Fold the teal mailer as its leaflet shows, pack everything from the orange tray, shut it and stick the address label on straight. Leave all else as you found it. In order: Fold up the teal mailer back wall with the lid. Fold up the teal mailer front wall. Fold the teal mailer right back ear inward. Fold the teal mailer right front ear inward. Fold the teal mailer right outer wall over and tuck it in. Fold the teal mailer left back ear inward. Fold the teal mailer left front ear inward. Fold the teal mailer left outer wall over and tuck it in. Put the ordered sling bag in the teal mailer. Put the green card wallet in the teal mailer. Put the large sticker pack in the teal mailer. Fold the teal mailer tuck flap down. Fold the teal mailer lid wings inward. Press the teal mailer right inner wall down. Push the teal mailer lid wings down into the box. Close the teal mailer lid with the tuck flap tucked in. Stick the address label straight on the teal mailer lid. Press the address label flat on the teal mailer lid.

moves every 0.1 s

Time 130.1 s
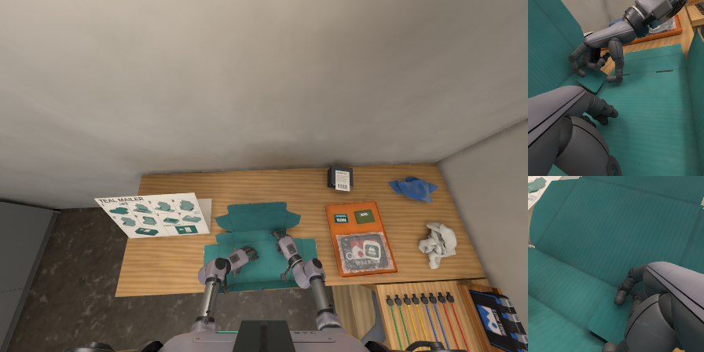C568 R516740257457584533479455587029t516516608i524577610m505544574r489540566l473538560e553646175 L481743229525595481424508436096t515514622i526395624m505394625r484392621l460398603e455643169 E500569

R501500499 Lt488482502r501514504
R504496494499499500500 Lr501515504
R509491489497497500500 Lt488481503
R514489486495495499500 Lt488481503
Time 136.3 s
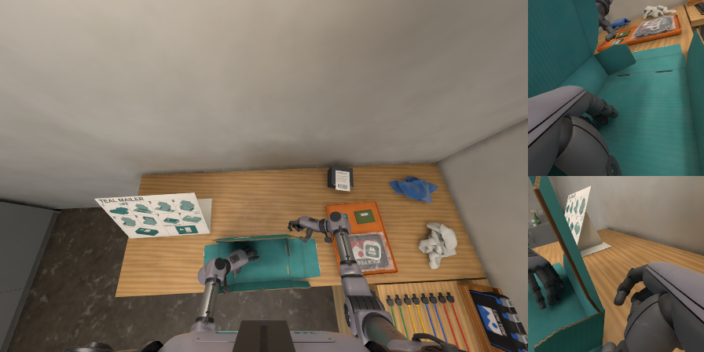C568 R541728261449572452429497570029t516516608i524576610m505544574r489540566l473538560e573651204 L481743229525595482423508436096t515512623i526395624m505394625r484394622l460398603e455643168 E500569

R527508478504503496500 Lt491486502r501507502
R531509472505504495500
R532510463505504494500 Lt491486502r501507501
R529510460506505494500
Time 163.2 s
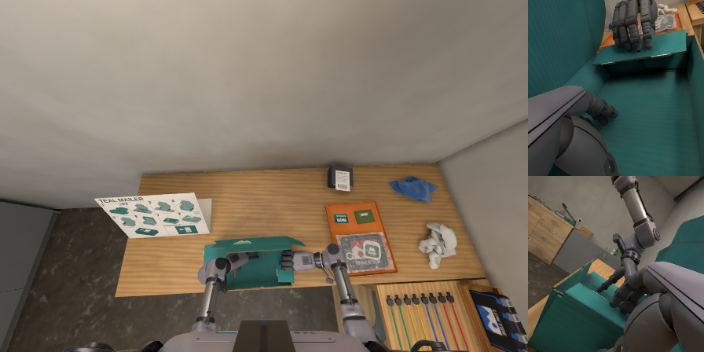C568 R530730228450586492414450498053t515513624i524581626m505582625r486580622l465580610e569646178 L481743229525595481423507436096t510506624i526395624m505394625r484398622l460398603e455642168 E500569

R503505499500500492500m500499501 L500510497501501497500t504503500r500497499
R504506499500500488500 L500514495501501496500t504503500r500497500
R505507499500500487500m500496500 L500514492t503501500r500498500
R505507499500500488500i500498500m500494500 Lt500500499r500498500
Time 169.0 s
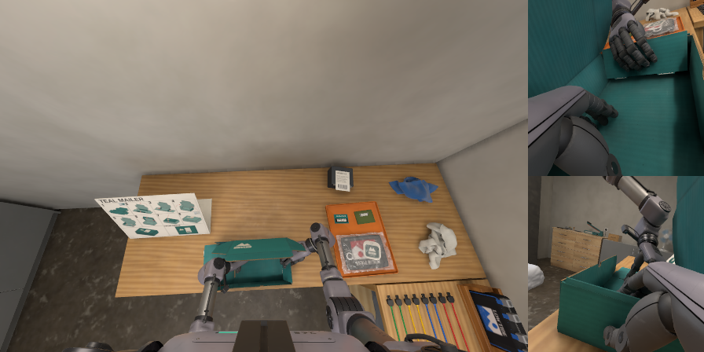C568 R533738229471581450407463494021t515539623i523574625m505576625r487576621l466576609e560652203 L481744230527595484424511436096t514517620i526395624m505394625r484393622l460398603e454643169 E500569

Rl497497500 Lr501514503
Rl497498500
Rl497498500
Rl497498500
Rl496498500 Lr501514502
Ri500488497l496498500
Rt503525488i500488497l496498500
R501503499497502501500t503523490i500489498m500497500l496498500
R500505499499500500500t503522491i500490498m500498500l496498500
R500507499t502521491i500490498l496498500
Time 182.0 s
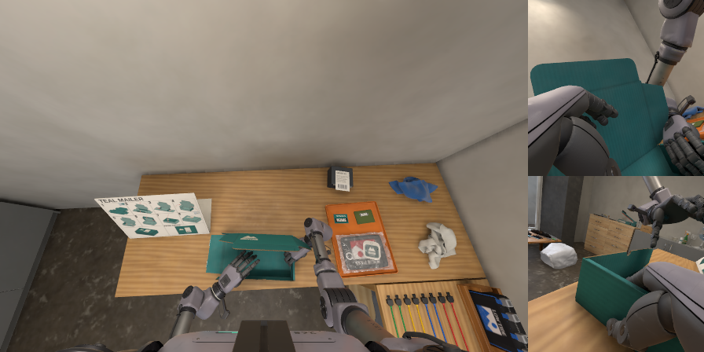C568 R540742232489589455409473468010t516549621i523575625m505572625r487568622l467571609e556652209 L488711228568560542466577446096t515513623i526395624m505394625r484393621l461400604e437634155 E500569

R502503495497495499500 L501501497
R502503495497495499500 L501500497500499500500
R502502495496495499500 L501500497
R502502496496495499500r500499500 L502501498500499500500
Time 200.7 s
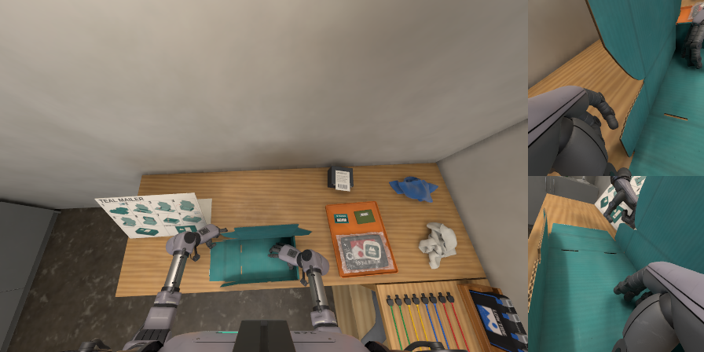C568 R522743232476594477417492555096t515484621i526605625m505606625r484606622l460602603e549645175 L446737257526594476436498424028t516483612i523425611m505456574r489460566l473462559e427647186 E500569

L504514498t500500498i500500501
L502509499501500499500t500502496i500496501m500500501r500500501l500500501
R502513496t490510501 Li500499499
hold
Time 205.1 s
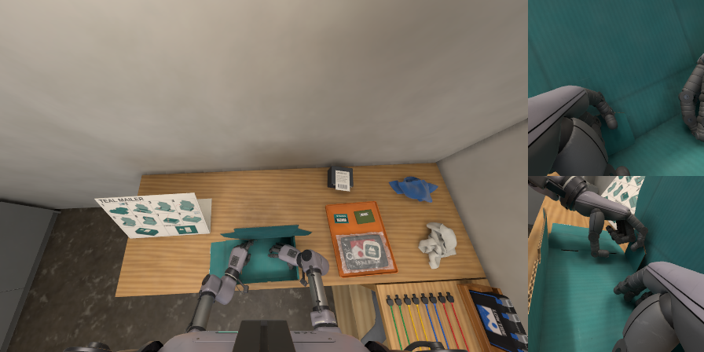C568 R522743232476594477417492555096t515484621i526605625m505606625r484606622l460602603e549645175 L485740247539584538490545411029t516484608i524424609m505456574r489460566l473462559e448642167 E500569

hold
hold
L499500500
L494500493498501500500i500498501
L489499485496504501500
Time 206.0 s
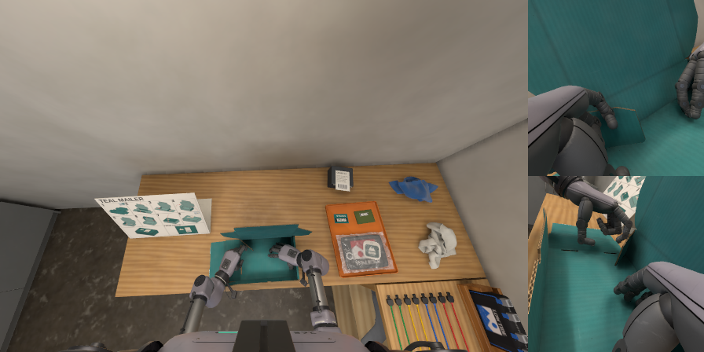C568 R522743232476594477417492555096t515485621i526605625m505606625r484606622l460602603e549645175 L475739239542587525479536409029t516484608i524423610m505456574r489460566l473462559e442639161 E500569

L469499497498505501500
L473499501i500501500
L481495504500501500500
L487491504500502500500
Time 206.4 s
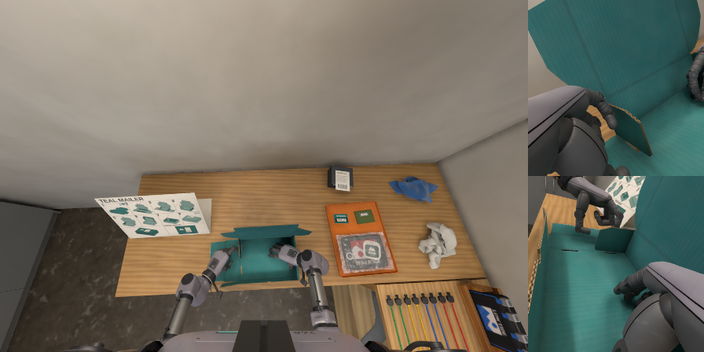C568 R522743232476594477417492555096t515484621i526605625m505606625r484606622l460602603e549645174 L463738238542588521474534410029t516484608i524424610m505456574r489460566l473462559e432638161 E500569

L495493503
hold
L500500500
hold
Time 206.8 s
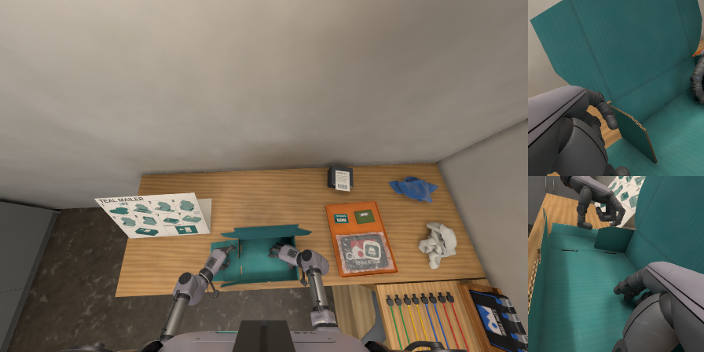C568 R522743232476594477417492555096t515484621i526605625m505606625r484606622l460602603e549645174 L462736239543588521473534410029t516484608i524424610m505456574r489460566l473462559e431637161 E500569

hold
hold
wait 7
L497495492
L492489483
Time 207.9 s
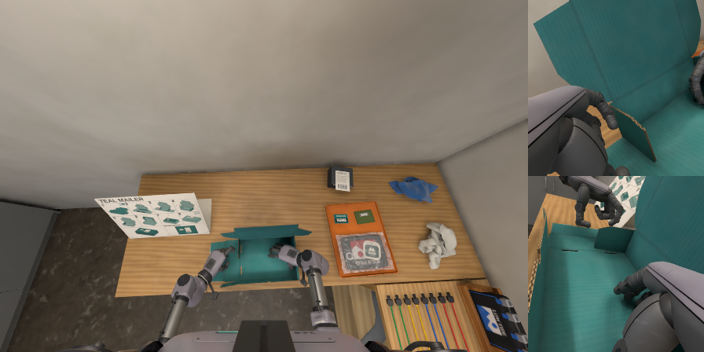C568 R522743232476594477417492555096t515485621i526605625m505606625r484606622l460602603e548645174 L461734237542588521473534410029t516484608i524424610m505456574r489460566l473462559e430636160 E500569

L487483473499501500500
L485479467498502499500
L483478461497503500500
L485481460496504501500
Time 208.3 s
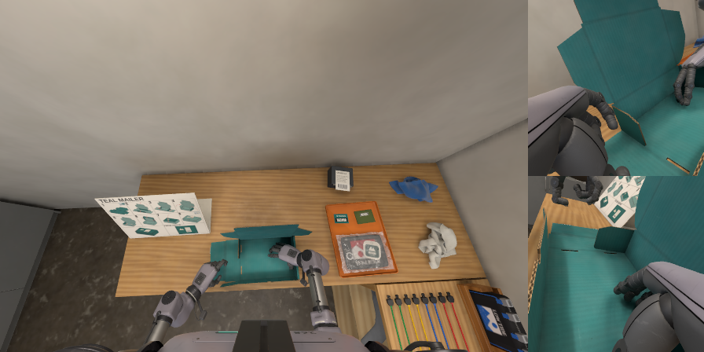C568 R522743232476594477417492555096t515484621i526605625m505606625r484606622l460602603e549645175 L455727224543589517470531410029t516484608i524424610m505456574r489460566l473462559e420625150 E500569

L494494459492506503500
L503510462489508505500
L514525474489507505500
L520534487491506504500
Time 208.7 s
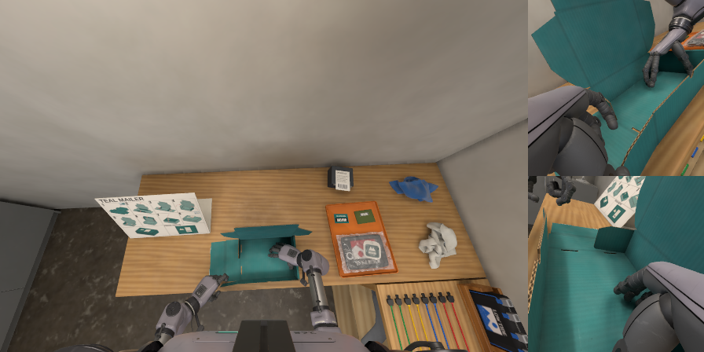C568 R522743232476594477417492555096t515484621i526605625m505606625r484606622l460602603e549645175 L455729208538592501460517410029t516484608i524424610m505456574r489460566l473462559e424621145 E500569

Rt490510501 L520532496493504504500
L513522499495503503500
L507512501499504500500
L501503505504506498500
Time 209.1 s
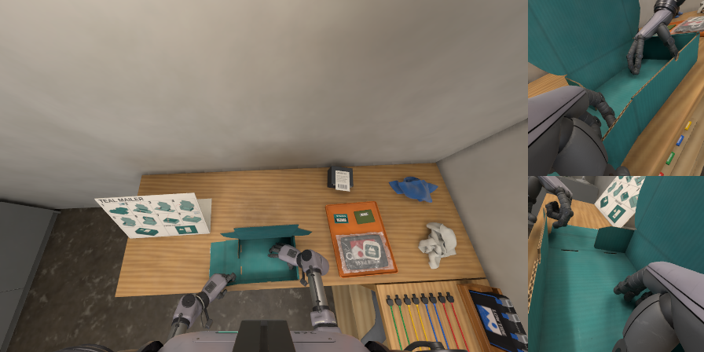C568 R522743232476594477417492555096t515484621i526605625m505606625r484606622l460602603e548645175 L461740207536593493453511412029t516484608i524424610m505456574r489460566l473462559e434629149 E500569

L498498506506507497500
L498497507506508497500
L499498507506508496500
L499498507506508495500
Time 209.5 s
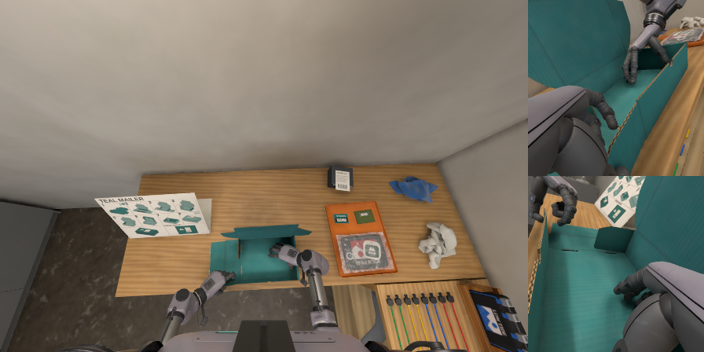C568 R522743232476594477417492555096t515484621i526605625m505606625r484606622l460602603e549645175 L461739211540592497444522420029t516484608i524424610m505456574r489460566l473462559e429631153 E500569

Rr502477504 L500497507506508495500
L500497508506509495500
L502498510506509496500
L503498513506509497500
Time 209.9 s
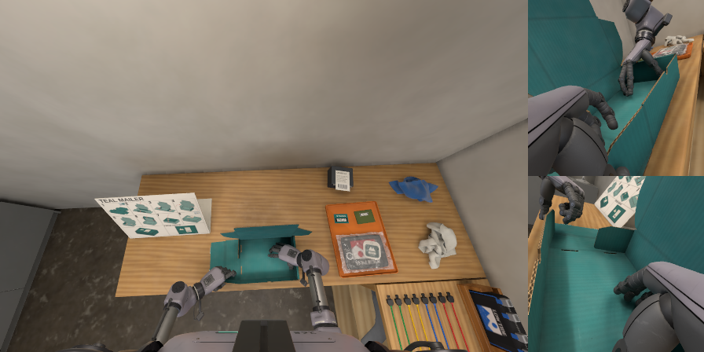C568 R522743232476594477417492555096t515485621i526605625m505606625r484606622l460602603e549645174 L461738214545589500436533430029t516484608i524424610m505456574r489460566l473462559e425634158 E500569

L507498514507507499500
L510497515509505501500t500499500
L512495512510503502500
L510493510511503501500
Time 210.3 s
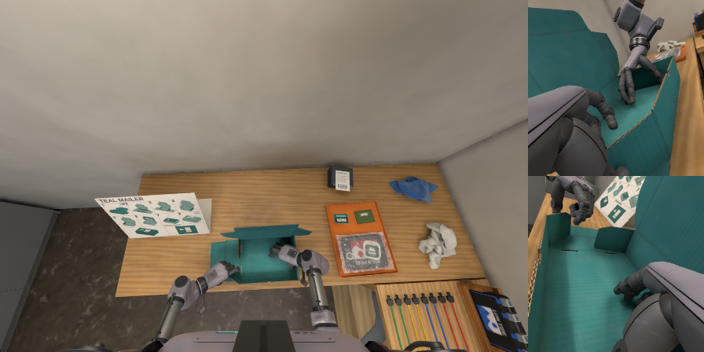C568 R522743232476594477417492555096t515485621i526605625m505606625r484606622l460602603e549645174 L465736221544589509431541440029t516484609i524424610m505456574r489460566l473462559e427636160 E500569

L509493508511503501500t499499500
L509494506511502501500
L511494506511502500500
Rr502477503 L512494506510503499500
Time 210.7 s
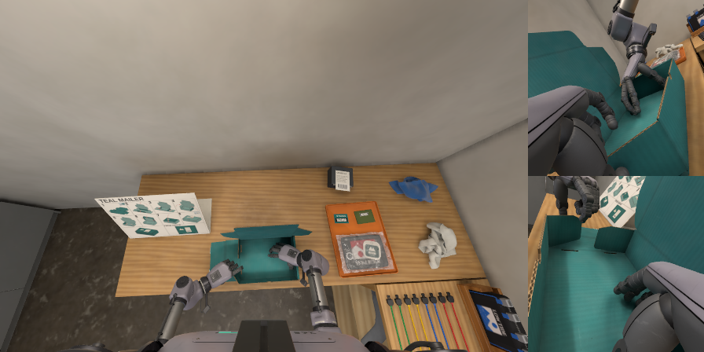C568 R522743232476594477417492555096t515485621i526605625m505606625r484606622l460602603e549645175 L469733224544587522428549450029t515484609i524424610m505456574r489460566l473462559e429636160 E500569

L515496507508507498500
L519498506505510498500t500498500
L523499505502510498500t501498499
L525499502500510498500
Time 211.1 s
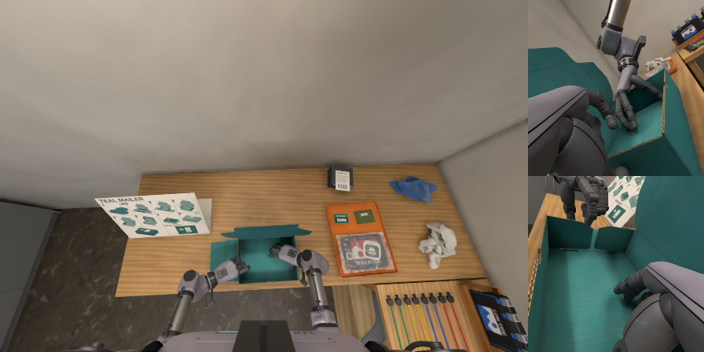C568 R522743232476594477417492555096t515485621i526605625m505606625r484606622l460602603e549645174 L478732226550584521424554464028t515484608i524424610m505456574r489460566l473462559e434639163 E500569

L524500499497509500500
L522501497493507502500
L517501497491506504500
L515501496490506504500
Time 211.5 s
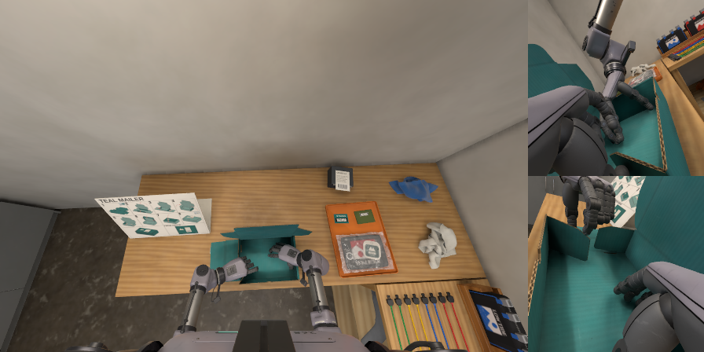C568 R522743232476594477417492555096t515485621i526605625m505606625r484606622l460602603e549645175 L486732225549587509419549467028t515483608i524424610m505456574r489460566l473462559e443641164 E500569

L515502493490505503500
L516502491490505502500
L516502489490505502500t500500501
L517502489490505501500
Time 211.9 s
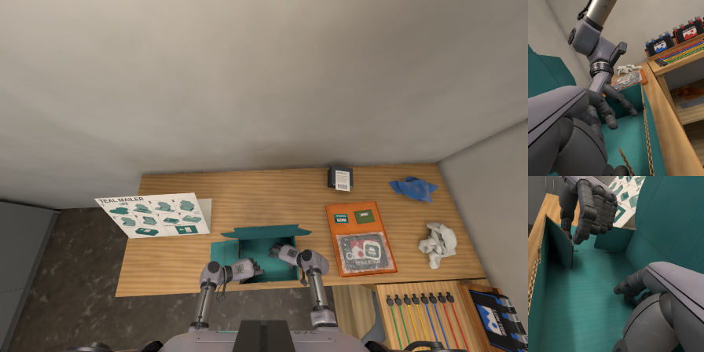C568 R522743232476594477417492555096t515485621i526605625m505606625r484606622l460602603e549645174 L493733220546589490415540467028t515483608i524424610m505456574r489460566l473462559e452641166 E500569

L516502488492504500500
L512502488494503500500t501500500
L507502492
L503501497t501500500
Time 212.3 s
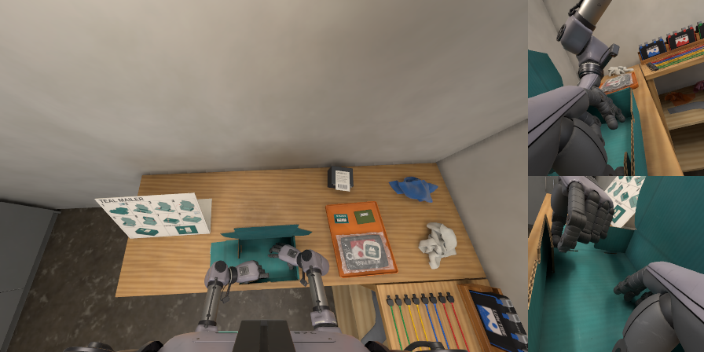C568 R522743232476594477417492555096t515484621i526605625m505606625r484606622l460602603e549645174 L497734216545588482413538468028t515484608i524424610m505456574r489460566l473462559e457642167 E500569

L502500498499500500500
L500500499500500500500t502500500
Rr502478504 L496500504502499500500
L490499509505497500500
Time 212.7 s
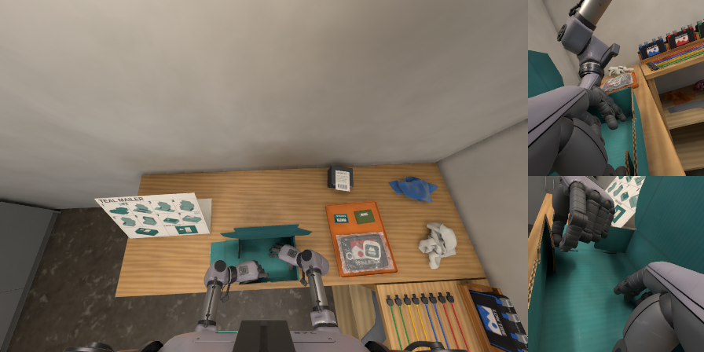C568 R522743232476594477417492555096t515485621i526605625m505606625r484606622l460602603e549645175 L496733217545588484413538468028t516484608i524424610m505456574r489460566l473462559e457642167 E500569

L485497512508495499500
L482497511510494499500t501500500
L482497511511494498500
Rt491510501 L483498509511494497500
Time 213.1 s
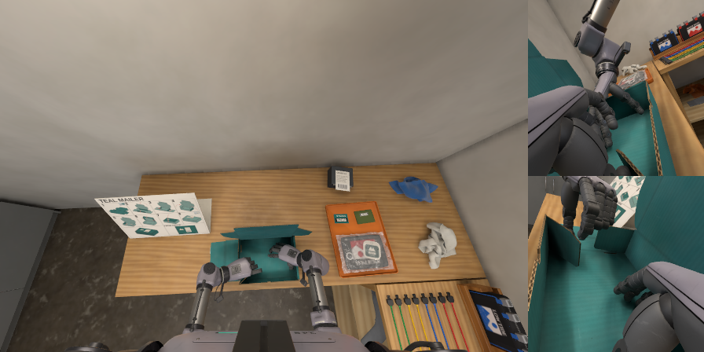C568 R522743232476594477417492555096t515485621i526605625m505606625r484606622l460602603e549645174 L489732223547588501417545467029t517484608i524424610m505456574r489460566l473462559e449641165 E500569

L484498506511494497500t499500500
Rr502478503 L484498504510494497500
L483499503508494497500
L481500502507494497500
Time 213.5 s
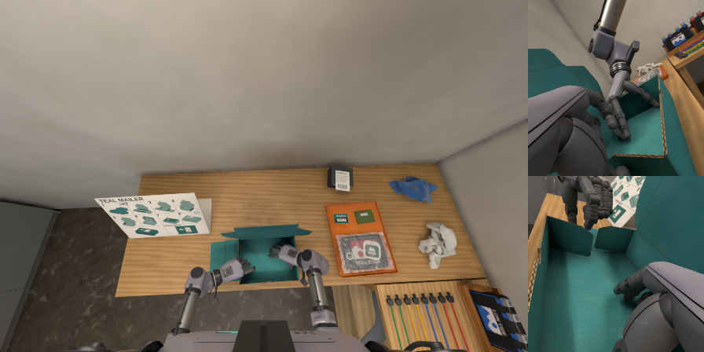C568 R522743232476594477417492555096t515485621i526605625m505606625r484607622l460602603e549645175 L481731226550585517422553467028t516484608i524424610m505456574r489460566l473462559e439640163 E500569

L481500500504493499500
L483500499501493500500
L490500499
L497501500500499500500
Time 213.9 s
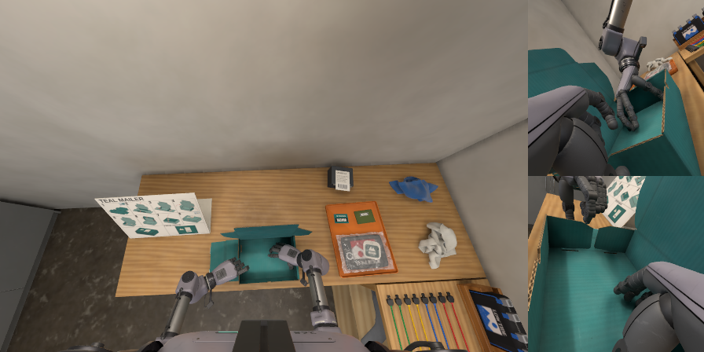C568 R522743232476594477417492555096t515485621i526605625m505606625r484606622l460602603e549645175 L476731226549584522425554462028t516484608i524424610m505456574r489460566l473462559e432638162 E500569

hold
L500500500
hold
hold
L498496499499498500500
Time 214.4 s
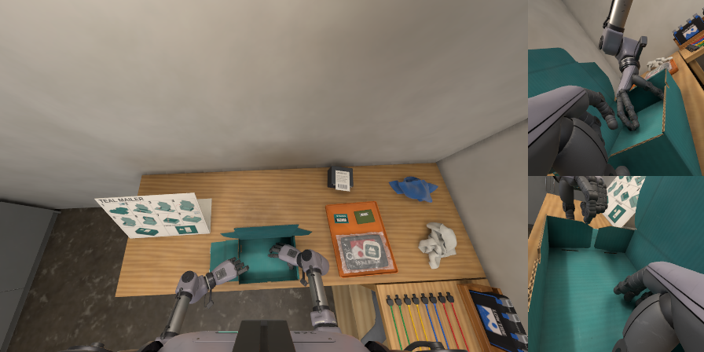C568 R522743232476594477417492555096t515485621i526605625m505606625r484607622l460602603e549645175 L475731226549584523425554462028t516484608i524424610m505456574r489460566l473462559e432638162 E500569

L493491498499496501500
L493492498499496501500
hold
Rt491510502r502477503
